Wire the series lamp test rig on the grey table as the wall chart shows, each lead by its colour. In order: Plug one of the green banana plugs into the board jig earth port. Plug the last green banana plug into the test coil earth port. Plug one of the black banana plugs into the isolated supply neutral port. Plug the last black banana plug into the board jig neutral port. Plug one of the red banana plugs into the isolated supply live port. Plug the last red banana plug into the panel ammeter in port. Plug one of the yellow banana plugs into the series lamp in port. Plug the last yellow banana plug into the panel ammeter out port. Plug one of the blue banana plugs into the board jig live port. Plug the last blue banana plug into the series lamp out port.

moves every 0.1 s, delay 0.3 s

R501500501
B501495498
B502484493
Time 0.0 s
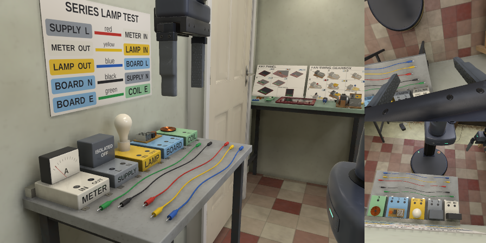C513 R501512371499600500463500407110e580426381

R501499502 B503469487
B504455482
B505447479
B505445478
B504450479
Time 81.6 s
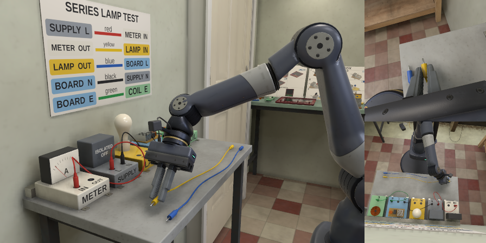C513 R485573412472581449407490534011e577493429

R494478530522484507500
R493479531521483507500
R493481533522483507500
R492483535522484508500
R491485536521484508500
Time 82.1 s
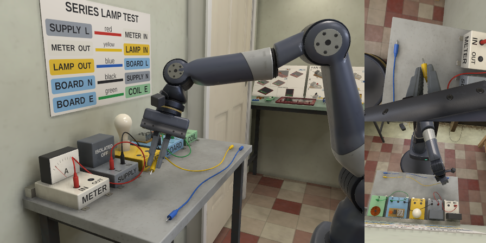C513 R481561429472593477405471495011e580492428

R491486536521484507500
R491486537522484507500
R491486537522484508500
R491489535522484508500
R490496535522483508500
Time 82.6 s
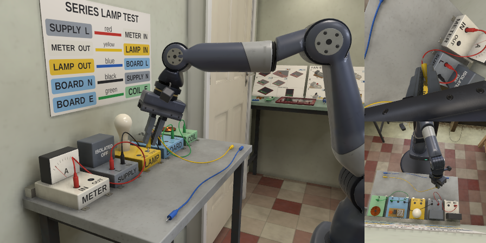C513 R477554446464593503415468458011e581492429

R489505533522483508500
R489512531521484508500
R490517530521485508500
R490521529520486507500
R491523527517488506500
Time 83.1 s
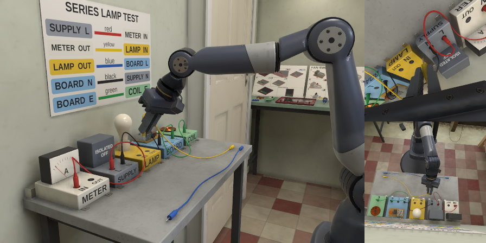C513 R471554465446580526438483424011e583491430

R492523523511491504500
R495520517505496502500
R498514510
R500506504
hold
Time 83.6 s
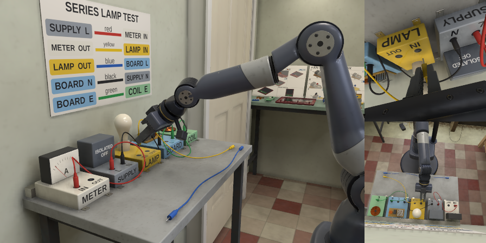C513 R466566478434568534454500411011e578493434

hold
hold
hold
R500501500
R499503500
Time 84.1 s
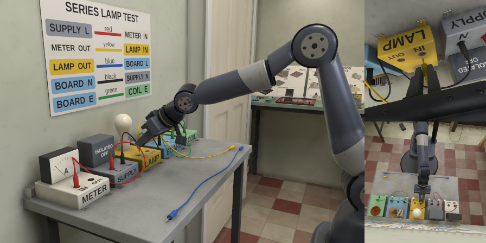C513 R466568479434567534454500411011e577494435

R500504500
R501504500
R501505500
R501506500
R501505500
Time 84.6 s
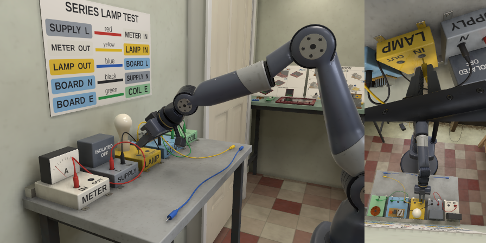C513 R465569479434567534454500411011e577494435

R501506500
R501507500
R501508500
R501508500
R501509500
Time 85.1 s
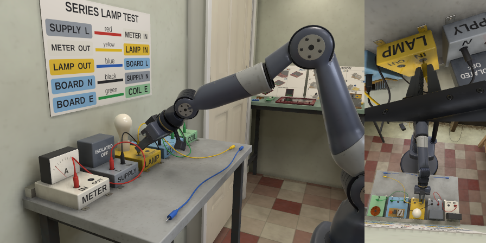C513 R465572480434567534454500411011e576495435

R501511500
R501513500
R500515500
R500516500
R501515500
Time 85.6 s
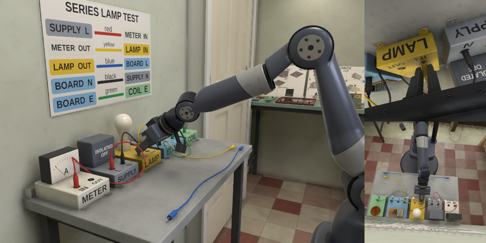C513 R465573479433565535454500411011e575495436

R501517500
R499501501500500500500
R500501500499500498500
hold
hold
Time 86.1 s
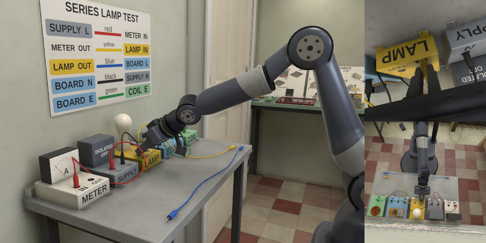C513 R465574479432564535454500411011e575495436

hold
hold
R501501500499500498500
R501499500
R501498500
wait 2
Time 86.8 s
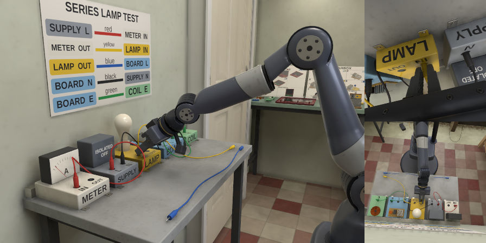C513 R465574480434567534454500411011e575495436

R501498500500500500511
hold
hold
hold
R504495498500499499500
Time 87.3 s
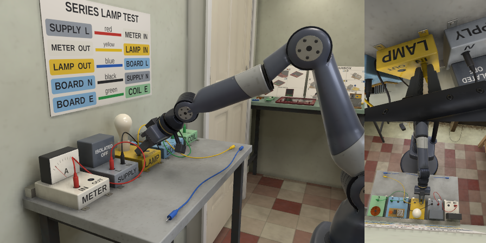C513 R465573480434567534454500411022e575495436

R511487495500498497500
R520479495501496494500
R529472497502493488500
R534472501503490483500
R534475506504487480500
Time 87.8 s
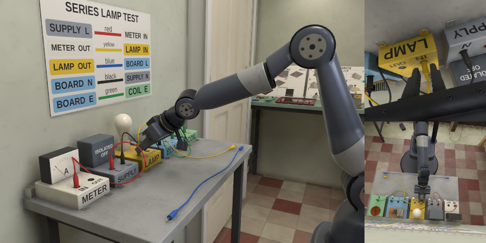C513 R470568478436570532457503410022e580493434

R533479509504486478500
R534481511504486478500
R534484514504487478500
R534490517504486477500
R533498520504486477500
